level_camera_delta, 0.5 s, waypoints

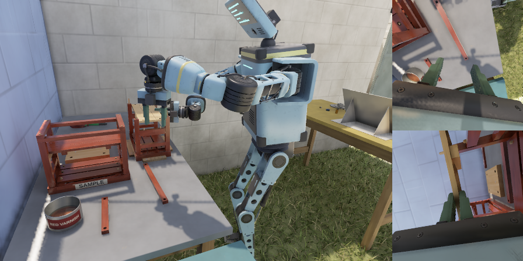R -202 376 1202, -100 -1 -2, -1 100 0, 10. L -143 297 809, 0 100 -1, 97 0 -26, 56. Base. Camera 1402, 1 37 93, 100 -4 0

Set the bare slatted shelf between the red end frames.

R500512500500499500491 L500499500500500499500 B500501500
